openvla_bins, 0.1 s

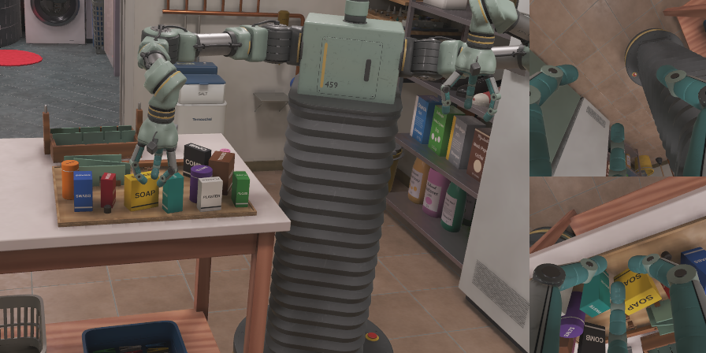R -262 3 1657, -18 89 42, -84 -36 41, 28, tips 0 -22 146, 19 11 146, -19 11 146. L 482 -160 1684, -8 93 37, -97 1 -23, 92, tips 0 53 146, 47 -27 147, -46 -27 147. Base. Camera 1648, 8 -93 -37

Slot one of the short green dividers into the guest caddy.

119 123 144 127 137 132 49 128 128 128 128 128 128 128 128 128 128 128 128 128 128 128 164 128 128 128 128 128 128 128 128 128 128 128 128
